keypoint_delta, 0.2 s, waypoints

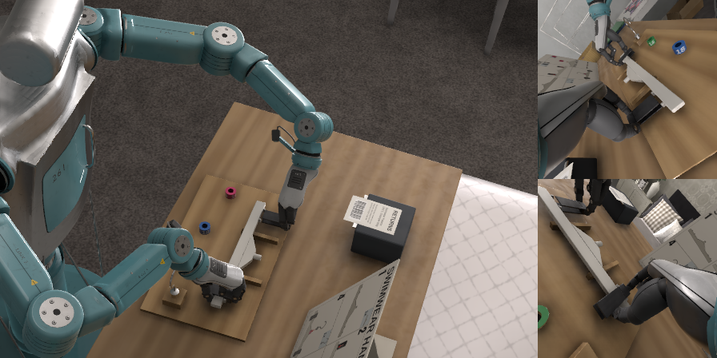R 4 1552 1052, 0 100 1, 100 0 -1, 22, tips 16 20 124, 16 70 125, 7 45 63. L 142 1546 1263, 4 100 -3, 31 2 95, 10, tips 17 -30 124, 16 -65 125, 6 -45 63. Base. Camera 1584, 5 74 67, 100 -6 0

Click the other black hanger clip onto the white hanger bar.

R500500500515500501484500501t502519496i502482495m500500500 L489500503496500491502500510t502483494i502518495m500501500 B499500500
